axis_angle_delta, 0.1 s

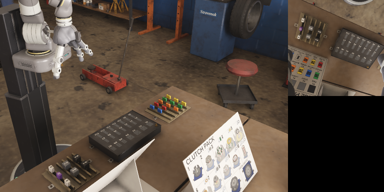R 448 -268 452, 0 0 -100, 0 100 0, 152, tips 0 -93 176, 30 123 159, 0 90 178, -30 123 159. Base. Camera 1146 -1202 983, -31 80 -52, 93 37 2

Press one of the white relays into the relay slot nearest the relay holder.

position: 0.1 0.1 0.0; rotation: -0.37 0.93 0.05 0.1; thumb: 0.0 0.0 0.0; index: 0.0 0.2 -0.2; ring: 0.0 0.2 -0.2
base: 5.3 0.1 2.9
